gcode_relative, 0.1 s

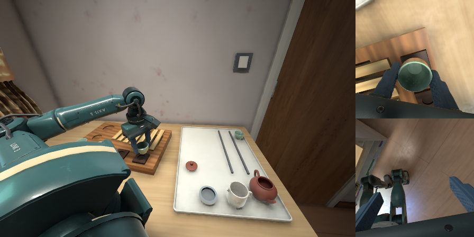R 336 -344 1115, 0 0 -100, 0 -100 0, 110. L 252 483 910, 1 -1 -100, -99 -11 -1, 49. Base. Head 50 29. Camera 88 69 1270, 57 67 -48, 76 -65 0

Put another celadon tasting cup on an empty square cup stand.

T2 G91 G1 X-13.1 Y18.2 Z-2.0 A0.0 B0.0 C0.0 S38.7
